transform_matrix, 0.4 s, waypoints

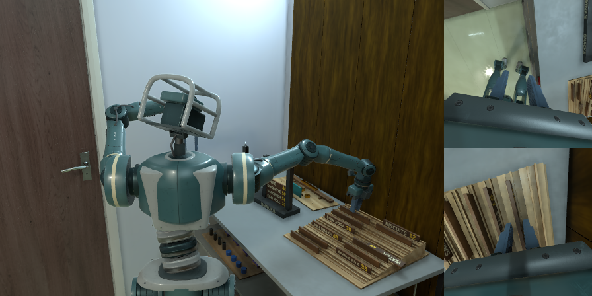R 337 -733 97, 15 8 -99, 50 -87 0, 21. L 416 -10 369, 0 0 -100, 0 -100 0, 36. Base. Camera -1221 -121 918, 95 -2 -32, -2 -100 -1
right matrix: 0.854 0.499 0.147 0.337 0.492 -0.867 0.084 -0.733 0.169 0.001 -0.986 0.097; gripper: 0.021
left matrix: 1.000 -0.001 -0.001 0.416 -0.001 -1.000 -0.001 -0.010 -0.001 0.001 -1.000 0.369; gripper: 0.036
base: 0.000 0.000 0.000

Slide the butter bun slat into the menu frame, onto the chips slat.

right matrix: 0.854 0.499 0.148 0.338 0.492 -0.866 0.083 -0.733 0.169 0.002 -0.986 0.073; gripper: 0.002
left matrix: 1.000 -0.001 -0.001 0.416 -0.001 -1.000 0.000 -0.011 -0.001 0.000 -1.000 0.369
